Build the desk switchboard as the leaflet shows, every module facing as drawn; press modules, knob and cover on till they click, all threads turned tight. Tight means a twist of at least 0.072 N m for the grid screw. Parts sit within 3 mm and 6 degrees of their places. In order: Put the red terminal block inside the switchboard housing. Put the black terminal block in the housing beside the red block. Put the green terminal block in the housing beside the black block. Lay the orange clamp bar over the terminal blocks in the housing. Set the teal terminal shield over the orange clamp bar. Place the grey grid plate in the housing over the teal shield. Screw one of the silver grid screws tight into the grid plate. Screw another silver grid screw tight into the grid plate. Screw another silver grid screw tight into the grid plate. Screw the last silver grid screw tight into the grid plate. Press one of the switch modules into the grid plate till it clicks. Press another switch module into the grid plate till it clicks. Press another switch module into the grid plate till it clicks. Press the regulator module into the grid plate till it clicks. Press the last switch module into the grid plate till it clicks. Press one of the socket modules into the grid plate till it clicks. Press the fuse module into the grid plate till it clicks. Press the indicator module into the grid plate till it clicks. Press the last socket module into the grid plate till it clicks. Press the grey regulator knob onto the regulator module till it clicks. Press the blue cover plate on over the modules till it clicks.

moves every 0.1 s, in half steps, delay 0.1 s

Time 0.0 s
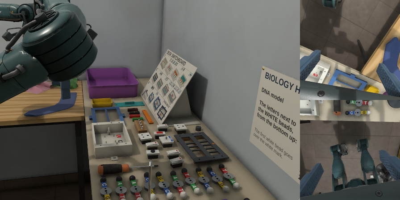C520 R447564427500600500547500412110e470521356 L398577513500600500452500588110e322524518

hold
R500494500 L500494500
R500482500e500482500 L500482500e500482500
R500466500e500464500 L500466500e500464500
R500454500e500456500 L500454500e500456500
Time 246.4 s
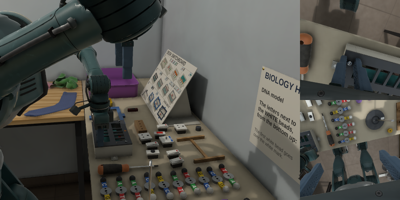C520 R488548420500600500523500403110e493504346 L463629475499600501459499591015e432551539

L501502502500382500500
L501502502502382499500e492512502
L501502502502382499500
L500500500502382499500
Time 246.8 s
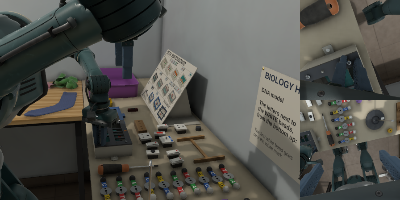C520 R488548420500600500523500403110e493504346 L463629475499600500403499525015e429555539

L500500500500382500500
L502500499500384500500e494512500
L502500499500384500500
L499500498500382500500
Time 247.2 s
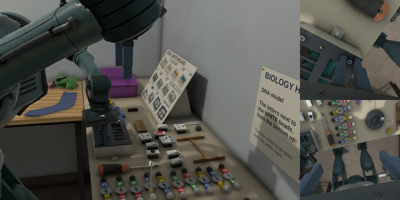C520 R488548420500600500523500403110e493504346 L463629475499600500420499440015e428558539

L500500500500382500500
L500500500502382499500e496512499
L500500500502382499500
L500500500500384500500
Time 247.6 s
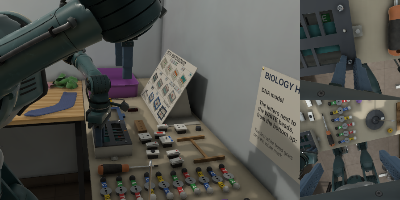C520 R488548420500600500523500403110e493504346 L463629475499600500498500400015e426562539

L500500500500384500500
L502500499500382500500e495514497
L502500499500382500500
L500500500501382502500
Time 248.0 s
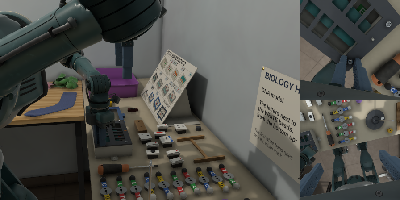C520 R488548420500600500523500403110e493504346 L463629475499600500577500436015e424565538

L500500500501384502500
L500500500502392499500e495512497
L500500500502432499500
L499500498500476500500
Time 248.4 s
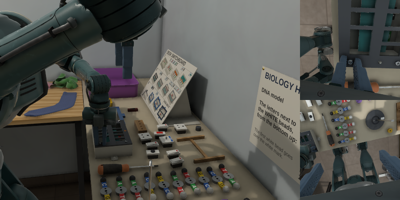C520 R488548420500600500523500403110e493504346 L463629475499600500599501512015e423569537

hold
hold
L500500500500502500485
hold
L500500500500500500500
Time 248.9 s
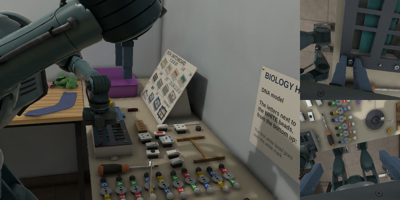C520 R488548420500600500523500403110e493504346 L463629475499600500599501516011e423569537

hold
L498500501500508500500
L498500501500550500500
L498500501500594500500
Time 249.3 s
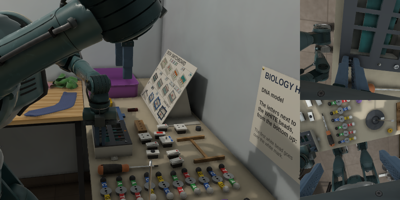C520 R488548420500600500523500403110e493504346 L463629475499600500599501514008e423569537

L498500501500614500500
L498500501500616500500e509480504
L500500500500618500500
L500500500500618500500
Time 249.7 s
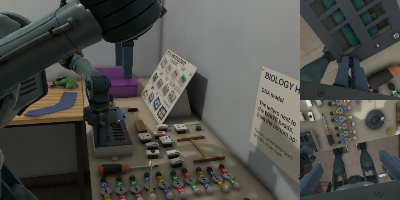C520 R488548420500600500523500403110e493504346 L463629475499600500579501439008e424566538

L500500500500616500500
L500500500498618501500e509480502
L500500500498618501500
L500500500500618500500
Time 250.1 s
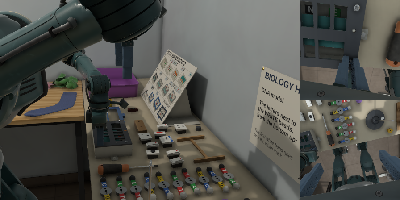C520 R488548420500600500523500403110e493504346 L463629475499600500502500400008e426562539

L499500498500618500500
L499500498500616500500
L499500498498616501500e511478501
L498500499498618501500
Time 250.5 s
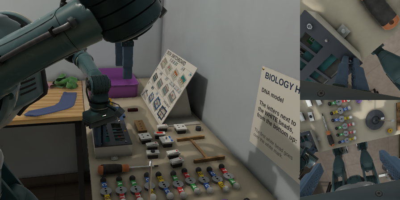C520 R488548420500600500523500403110e493504346 L463629475499600501423500436008e427559539

L498500499498618501500
L498500499499618502500
L498500499501618502500
L498500499501618502500
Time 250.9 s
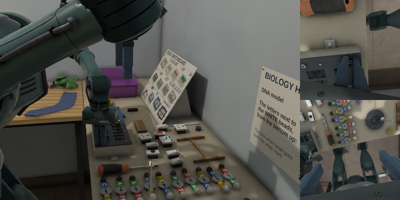C520 R488548420500600500523500403110e493504346 L463629475499600500402499520008e429555539

L496500499499618502500e510480499
L496502499499618502500
L496502499501618502500
L496502499501618502500
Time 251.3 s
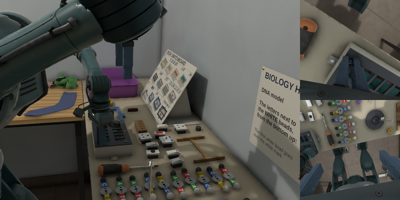C520 R488548420500600500523500403110e493504346 L463629475500600500455500589008e431552539

L494502500501618502500e510484497
L494502500501618502500
L494502502501618502500
L494502502501610502500e510482497
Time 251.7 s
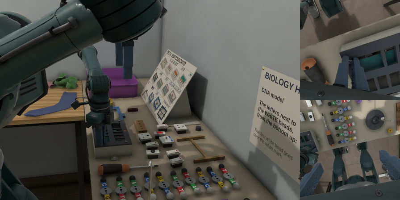C520 R488548420500600500523500403110e493504346 L464629475500600500541500591008e433548538

L494502502501568502500
hold
hold
hold
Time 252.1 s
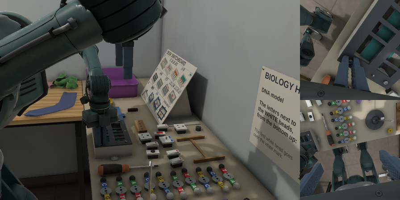C520 R488548420500600500523500403110e493504346 L464629475500600500582500558008e434546538

L494502502501500502510
L494502502501500502507
hold
hold
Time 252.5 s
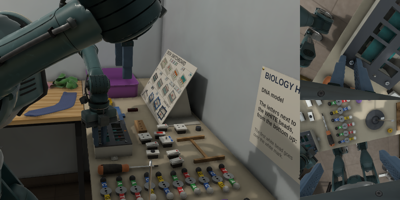C520 R488548420500600500523500403110e493504346 L463629475500600500582500557016e434546538

L501502502500472500500
L501502502500428500500
L501502502502400501500
L501502502502392501500
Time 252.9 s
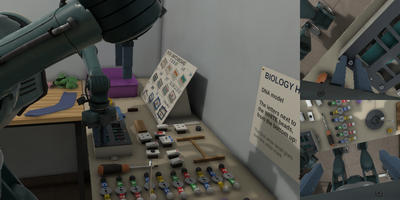C520 R488548420500600500523500403110e493504346 L463629475500600500565500576015e433547538

L501502502500390500500e494512500
L502502499500390500500
L502502499502390499500
L500502500502390499500
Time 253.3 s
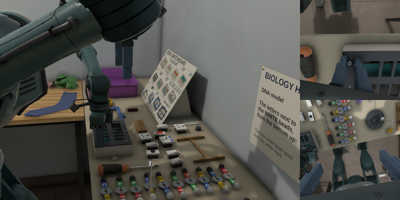C520 R488548420500600500523500403110e493504346 L463629475499600500488500599015e432550539

L500502500501390498500
L502502501502390499500e493512504
L502502501500390500500
L501500502500390500500
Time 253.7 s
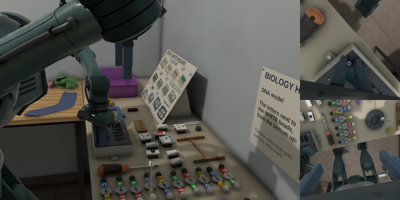C520 R488548420500600500523500403110e493504346 L463629475499600501418499557015e430554539

L501500502500390500500
L500500500500392500500e495512497
L499500498502392499500
L500500500502390499500
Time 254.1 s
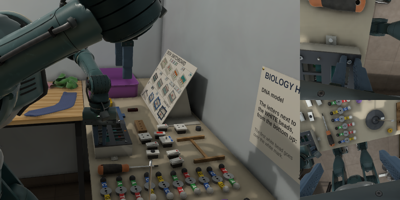C520 R488548420500600500523500403110e493504346 L463629475499600500402499478015e428557539

L499500498500390500500
L500500500500390500500e494510500
L502500499500390500500
L502500499500392500500
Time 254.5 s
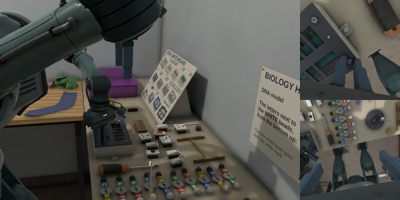C520 R488548420500600500523500403110e493504346 L463629475499600500451500413015e427560539

L500502500502392499500
L500500500502390499500
L499500498500390500500e494510500
L500502500500390500500
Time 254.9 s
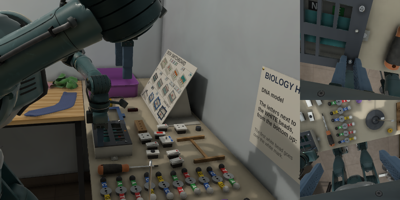C520 R488548420500600500523500403110e493504346 L463629475499600500532500405015e425564538

L500500500500390500500
L500500500500392500500
L500500500500416500500
L500500500500460500500
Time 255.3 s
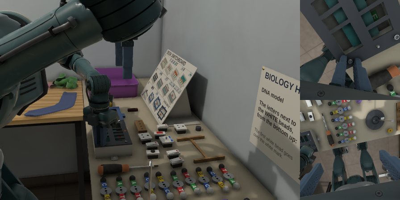C520 R488548420500600500523500403110e493504346 L463629475499600500592500460015e423567538

hold
hold
L500500500501500502485
hold
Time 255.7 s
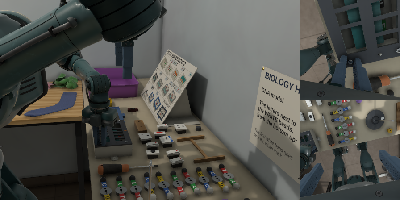C520 R488548420500600500523500403110e493504346 L463629475500600500597500477015e423568538

hold
hold
L500500500500508500500
L500500500500548500500e507488502
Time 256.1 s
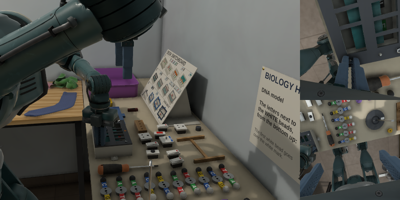C520 R488548420500600500523500403110e493504346 L463629475499600500597501477008e423568538

L500500500500588500500
L500500500500606500500
L500500500500608500500
L500500500500608500500e509482504
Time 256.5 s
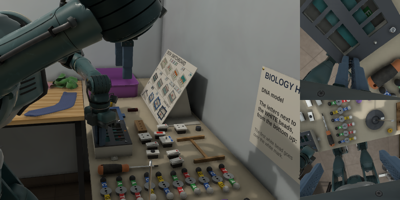C520 R488548420500600500523500403110e493504346 L463629475499600500571501429008e424565538

L500500500500610500500
L500500500500610500500
L500500500498610501500
L500500500498610501500
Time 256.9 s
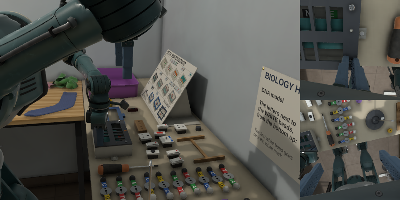C520 R488548420500600500523500403110e493504346 L463629475499600501495501400008e426562538

L499500498500608500500e509484502
L499500498500608500500
L498500499498610501500
L498500499500610500500e507482502
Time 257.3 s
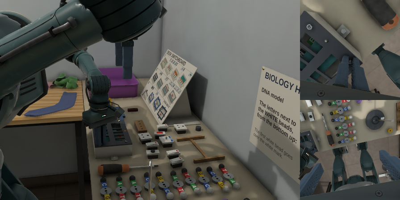C520 R488548420500600500523500403110e493504346 L463629475500600501423500436008e428559539

L498500499500610500500
L498500499501610502500
L498502499501610502500
L498502501499610502500
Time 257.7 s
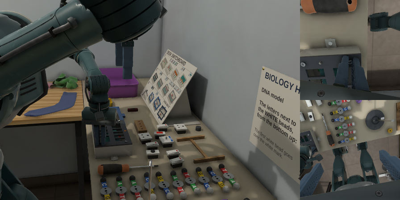C520 R488548420500600500523500403110e493504346 L463629475500600501401500515008e429556539

L498502501501610502500e509480502
L498502501501610502500
L498502501501612502500
L499502502500610500500
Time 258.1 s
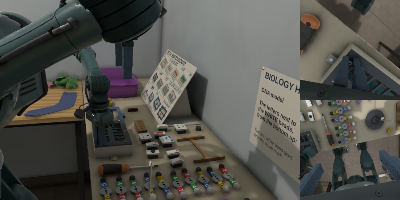C520 R488548420500600500523500403110e493504346 L463629475500600500444499583008e431552539

L498502501500610500500
L500502500500610500500e510482497
L500502500500610500500
L500502500500610500500
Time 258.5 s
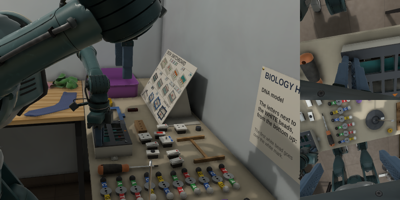C520 R488548420500600500523500403110e493504346 L463629475500600500524500597008e432549539

L499502498500604500500
L499502498501564502500
L498502499501524502500
L498502499
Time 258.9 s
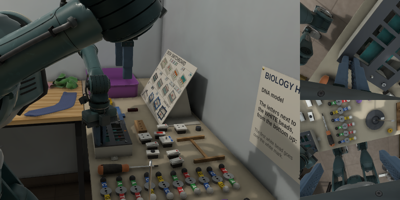C520 R488548420500600500523500403110e493504346 L463629475500600501580500560008e434546538

L498502499498500501500
hold
hold
L498502499500498500512
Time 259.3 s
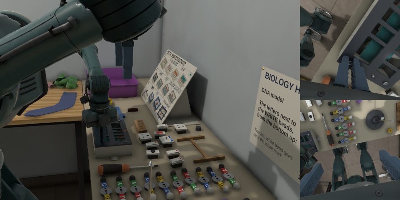C520 R488548420500600500523500403110e493504346 L463629475500600500582500557008e434546538

hold
hold
hold
L502500499
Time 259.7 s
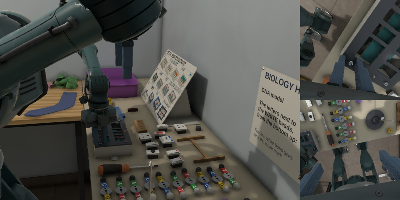C520 R488548420500600500523500403110e493504346 L463629475500600500582500558020e434546538

L502488499
L502476499
L500472500
L498476501
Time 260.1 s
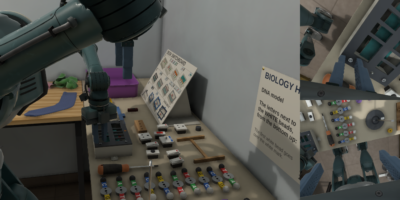C520 R488548420500600500523500403110e493504346 L463626475500600500581500558020e433545538

L500484500
hold
L500500500
Le502496499
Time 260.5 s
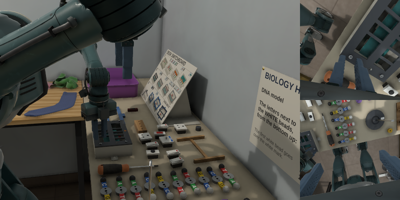C520 R488548420500600500523500403110e493504346 L463623475500600500581500558020e432543539

hold
hold
L506474500501500502535
L515450502501496502500
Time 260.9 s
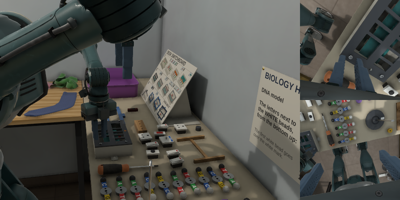C520 R488548420500600500523500403110e493504346 L463623475499600500581500558021e433543539

L530450502500470500500
L542466500500440500500
L554480501500424500500e525490485
L563492501500418500500e529494483
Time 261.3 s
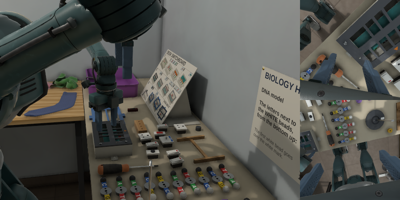C520 R488548420500600500523500403110e493504346 L470613475499600500560501580055e434539538

L566498499500416500500e530498483
L569500501502414499500
L569500501502414499500
L569500501499416498500
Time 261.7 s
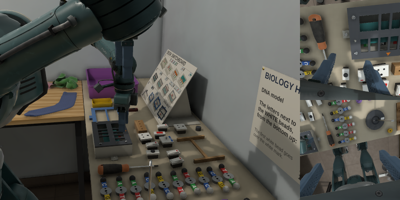C520 R488548420500600500523500403110e493504346 L485612476499600500499500600055e441538534

L567500501499416498500
L567500501499416498500
L569500501502416499500e531498472
L569498501500414500500e534494467
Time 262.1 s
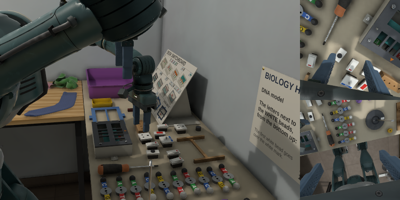C520 R488548420500600500523500403110e493504346 L500613476499600500439500579055e448540529

L569498501499414498500e532500468
L567500501501416498500
L565504500502416499500
L562508499499418498500
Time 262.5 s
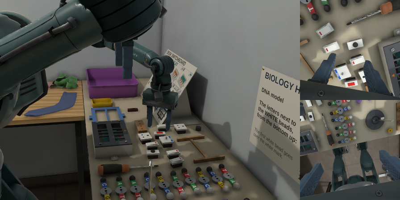C520 R488548420500600500523500403110e493504346 L515613477499600500403500525055e456540521

L554520501499426498500
L544534502499440498500
L529546500501468498500
L516548499502490499500
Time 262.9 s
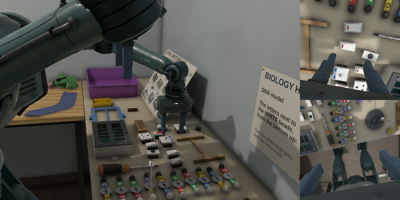C520 R488548420500600500523500403110e493504346 L526618477500600499403500475055e462544513

L508530500
L502510499
hold
hold
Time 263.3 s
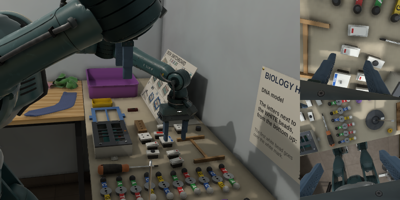C520 R488548420500600500523500403110e493504346 L528624477500600500404500473055e464548510

L500518500
L500538500
L498548501500498500500
L500546500
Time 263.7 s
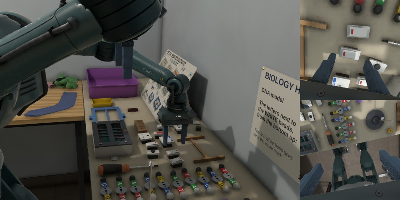C520 R488548420500600500523500403110e493504346 L527629477500600500404500473055e464550509

L500542500
L502534499
L500518500
hold
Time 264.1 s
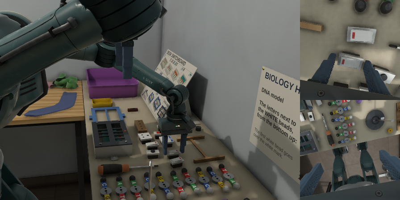C520 R488548420500600500523500403110e493504346 L527637477500600500404500472055e464555507

L500500500
hold
L500500500498500501478
hold
L500500500500500500500
